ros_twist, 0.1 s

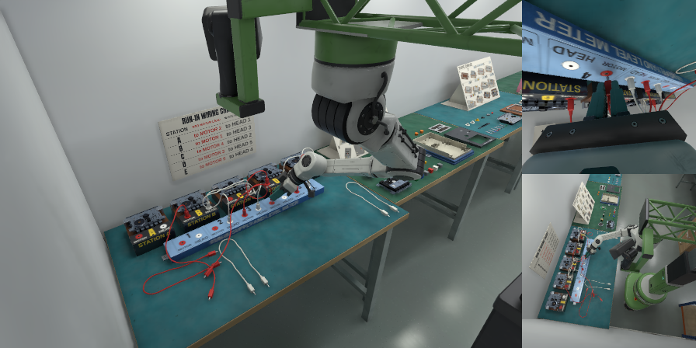R 766 -103 72, 49 46 -74, -68 73 0, 12. Base. Camera -74 448 812, 73 -43 -53, -54 -84 -5

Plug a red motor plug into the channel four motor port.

twist: {linear: {x: 0.000, y: 0.000, z: 0.000}, angular: {x: 0.00, y: 0.00, z: 0.00}}
gripper: {position: 0.000}
cmd_vel: {linear: {x: 0.000, y: 0.000}, angular: {z: 0.00}}
